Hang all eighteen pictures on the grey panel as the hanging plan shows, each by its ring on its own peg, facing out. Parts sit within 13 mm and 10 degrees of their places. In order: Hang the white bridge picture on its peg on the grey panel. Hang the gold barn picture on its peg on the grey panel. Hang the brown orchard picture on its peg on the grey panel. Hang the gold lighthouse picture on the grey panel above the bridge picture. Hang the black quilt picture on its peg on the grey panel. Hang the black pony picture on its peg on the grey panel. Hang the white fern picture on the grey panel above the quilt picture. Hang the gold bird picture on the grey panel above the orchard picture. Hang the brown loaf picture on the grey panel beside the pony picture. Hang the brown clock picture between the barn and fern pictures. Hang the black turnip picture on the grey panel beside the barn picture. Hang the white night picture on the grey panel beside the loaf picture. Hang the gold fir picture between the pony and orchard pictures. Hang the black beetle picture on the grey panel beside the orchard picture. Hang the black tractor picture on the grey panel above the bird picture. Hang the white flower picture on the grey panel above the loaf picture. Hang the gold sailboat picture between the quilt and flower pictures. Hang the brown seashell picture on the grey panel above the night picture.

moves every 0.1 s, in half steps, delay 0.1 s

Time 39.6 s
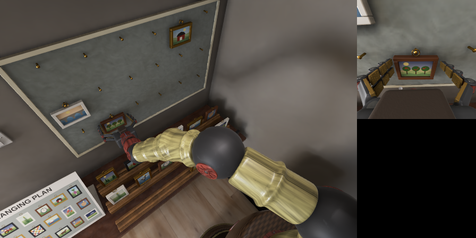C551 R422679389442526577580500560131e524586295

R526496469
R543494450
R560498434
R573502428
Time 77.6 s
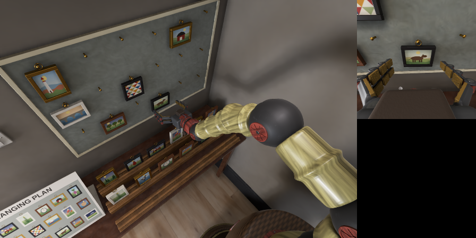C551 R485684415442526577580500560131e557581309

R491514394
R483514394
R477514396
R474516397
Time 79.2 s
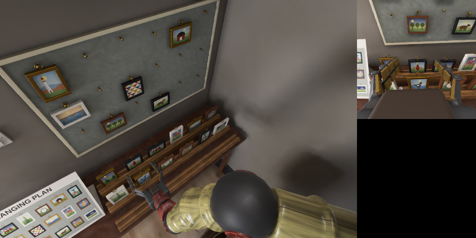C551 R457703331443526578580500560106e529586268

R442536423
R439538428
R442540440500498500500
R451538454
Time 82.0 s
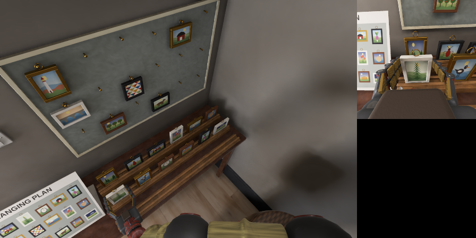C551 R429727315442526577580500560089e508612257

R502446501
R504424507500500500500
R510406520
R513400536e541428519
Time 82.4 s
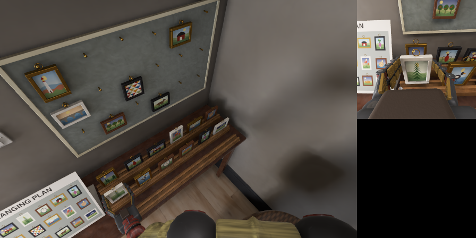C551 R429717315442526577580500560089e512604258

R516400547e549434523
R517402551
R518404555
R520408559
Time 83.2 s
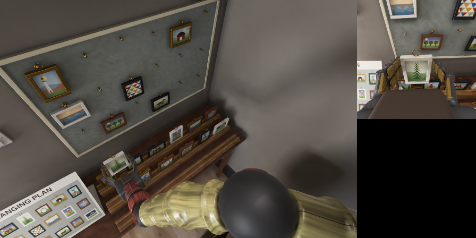C551 R435678337442526577580500560089e534574267

R523412564
R521412565
R522412567
R524412566
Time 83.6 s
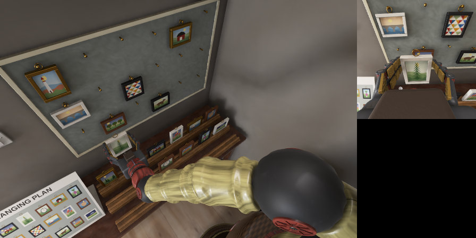C551 R439663349442526577580500560089e544564270

R526414565
R524412566
R524412566
R524416568
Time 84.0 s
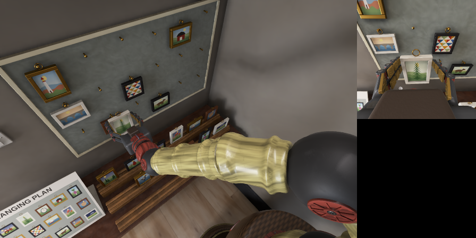C551 R444645363442526577580500560089e554557272

R524416568
R524414568
R524414568
R524414568
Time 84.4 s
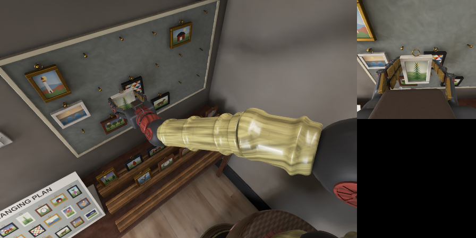C551 R449625380442526577580500560089e560552274

R524418568
R526420565
R523430556
R519442544
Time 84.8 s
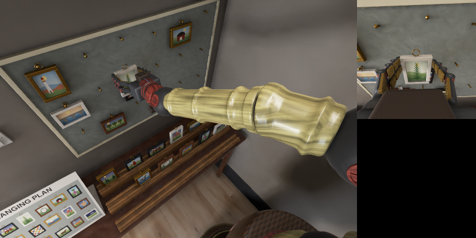C551 R453608394442526577580500560089e564548276

R513458530
R510474518
R506486507
R504494501
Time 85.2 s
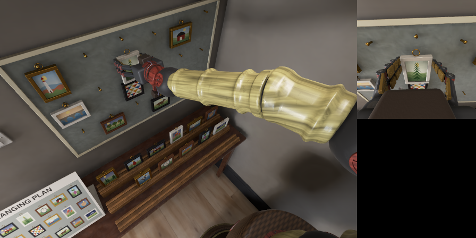C551 R455600401442526577580499560089e565547278

hold
hold
R503486503
R500476506
R497464511498500501500
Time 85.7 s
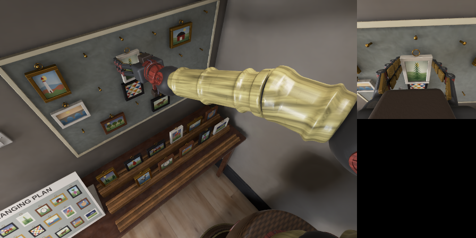C551 R455599402442526577580499560089e565546278

R495460512
R495466512
R496478514
R492486517
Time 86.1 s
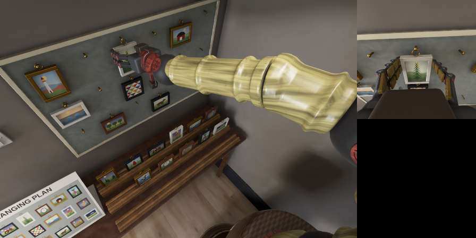C551 R454593404442526577580500560089e564543279

R491492517
R494500514
R497502509
R501500504
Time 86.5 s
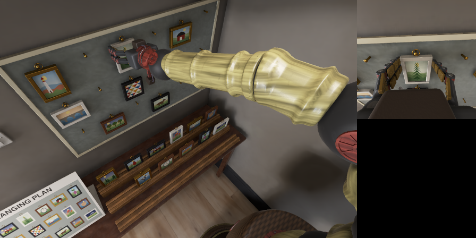C551 R451591408442527577580500560089e562544282

R502502499
hold
hold
hold
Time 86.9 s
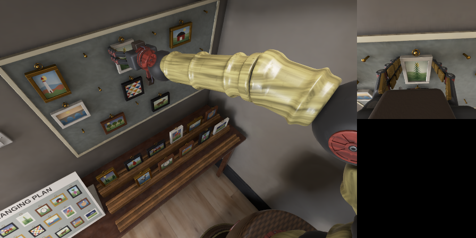C551 R450592408442526577580500560089e561545283

hold
R506496500
R508496500
hold
hold
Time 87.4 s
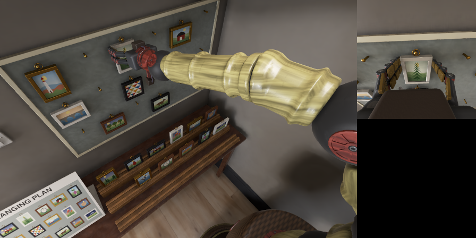C551 R451592409442526577580500560089e561545283

hold
hold
R504498501500500500512
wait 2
R504496499
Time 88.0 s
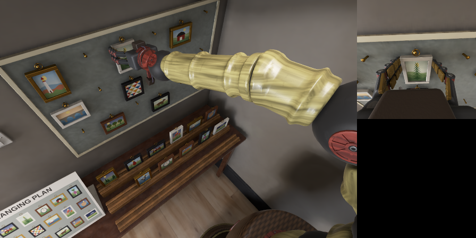C551 R451593409442526577580500560089e561545283

hold
hold
hold
hold
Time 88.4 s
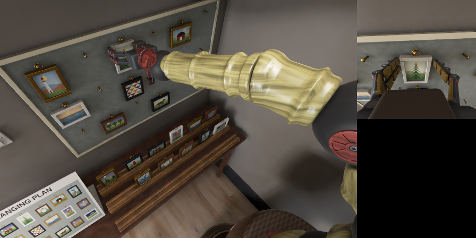C551 R451592409442526577580500560101e561545283

R509498495
R514496485
R526496469
R540500451
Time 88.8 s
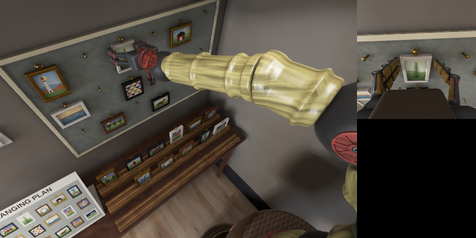C551 R452593407442526577580500560101e562545282

R547512434
R548532423
R541554421500500500505
R530570426
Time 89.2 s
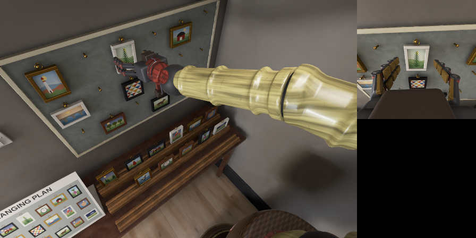C551 R460596394442526577580500560101e571543272

R521580431
R518584434
R517586439
R513586440
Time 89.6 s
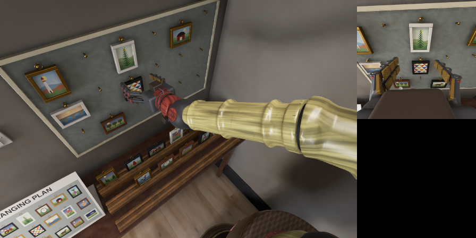C551 R465613379442526577580500560106e575545265

R510588443
R509590445
R507592448
R505592448
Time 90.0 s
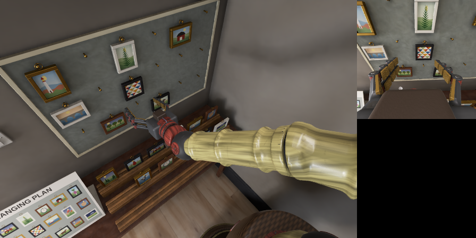C551 R467632367442526577580500560106e573549265

R504592449
R502594451
R503594453
R501594454
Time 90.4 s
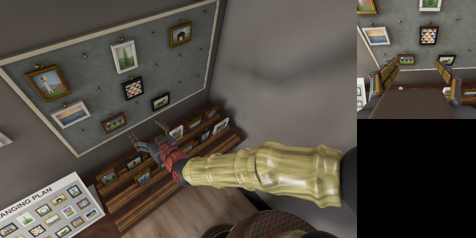C551 R467652356442526577580500560106e565555267

R501594454
R501594454
R500596456
R498596459
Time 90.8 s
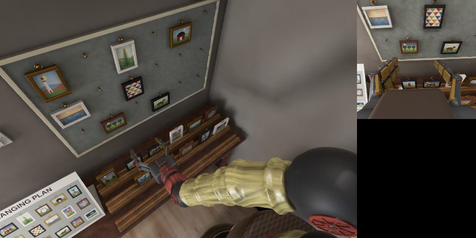C551 R467673346442526577580500560106e553565270

R500596458
R500596458
R498596459
R497596461
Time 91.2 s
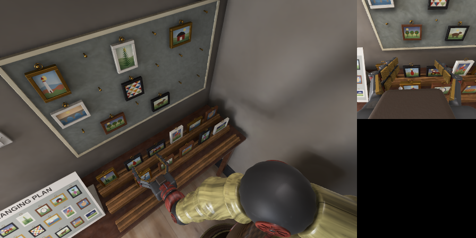C551 R466695338442526578580500560106e540579271

R498586465
R500572471
R502552479
R502532487
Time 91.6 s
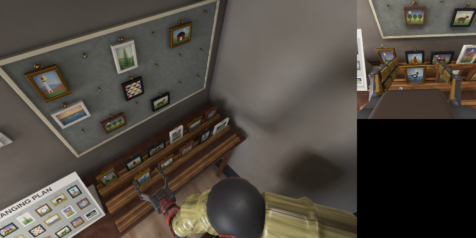C551 R464714330442526578580500560106e529595269

R502516493
hold
hold
hold
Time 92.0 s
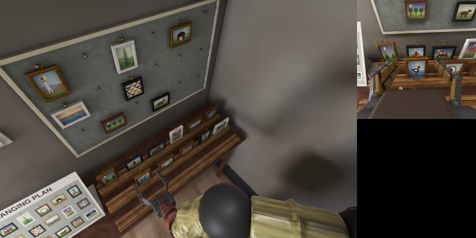C551 R464719329442526577580500560106e526600269

Re525512493
hold
R504496499
R502498499
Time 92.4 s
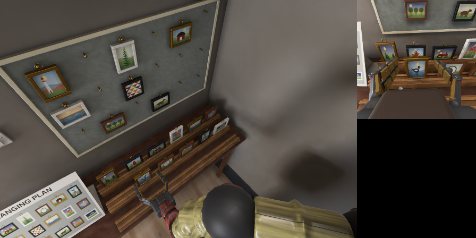C551 R464719329442526577580500560106e528600268

R495506506
R489516514
R484526524
R481530529
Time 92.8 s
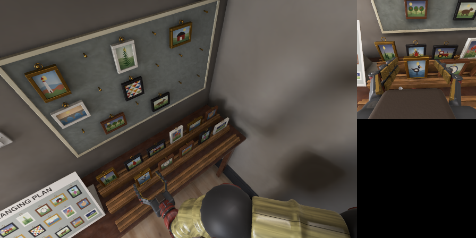C551 R463721330442526577580500560106e527602270

R483524528
R487514520500498500472
R493502512
R499498504
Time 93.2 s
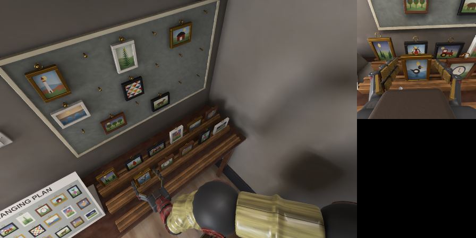C551 R459727335442526577580500560106e524608274

R501496502
hold
hold
Re510510493
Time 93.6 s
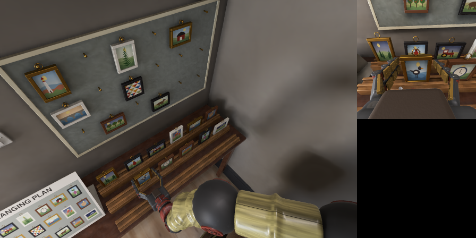C551 R458727337442526577580500560096e524608274

Re509506495
hold
hold
hold
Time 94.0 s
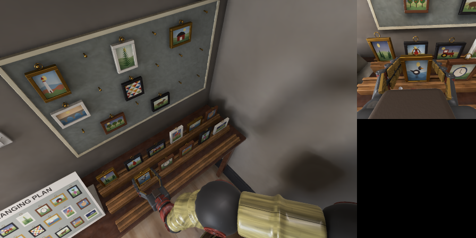C551 R458727337442526577580500560089e526609274

hold
hold
R501496498
hold
hold
